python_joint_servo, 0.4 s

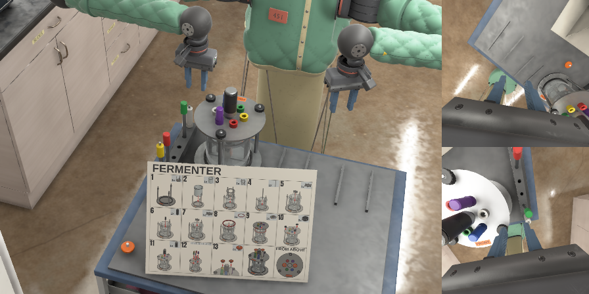R joints 100 58 -86 131 -78 96 77, 562 -211 256, 0 0 -100, -4 -100 0, 34. L joints 101 56 -83 127 104 -99 -80, 588 211 289, 0 0 -100, 46 -89 0, 40. Torso joints 712. Base. Camera 1897 184 1304, -71 -17 -68, -25 97 2
right.servo_j([1.753, 1.005, -1.498, 2.294, -1.354, 1.671, 1.339])
right.gripper.move(0.034)
left.servo_j([1.764, 0.979, -1.452, 2.220, 1.821, -1.721, -1.398])
left.gripper.move(0.040)
torso.move(0.712)
base.move(0.000, 0.000, 0.000)

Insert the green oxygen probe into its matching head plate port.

right.servo_j([1.698, 1.089, -1.519, 2.313, -1.422, 1.648, 1.266])
right.gripper.move(0.037)
left.servo_j([1.764, 0.978, -1.453, 2.219, 1.820, -1.722, -1.398])
